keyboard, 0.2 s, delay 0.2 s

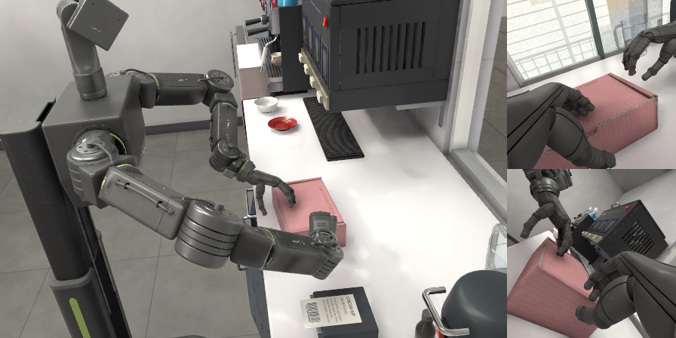R 95 754 935, 7 79 60, 10 -61 79, 18, tips 13 22 104, 18 57 105, 4 47 104, -10 58 102, -23 58 92. L 1 761 1058, 23 86 -45, -97 22 -8, 62, tips 13 -3 105, 18 -76 106, 3 -77 105, -10 -85 101, -23 -78 91. Base. Camera 1725, -4 51 86, 100 8 0

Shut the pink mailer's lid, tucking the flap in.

R> a14 r16 s23 i5 e7 l1 z4 middle 0 1 0 L> d1 r26 w6 i2 e3 j2 x11 thumb 0 -5 0 index 0 7 0 middle 1 5 0 ring 1 -4 -1 little 0 8 1
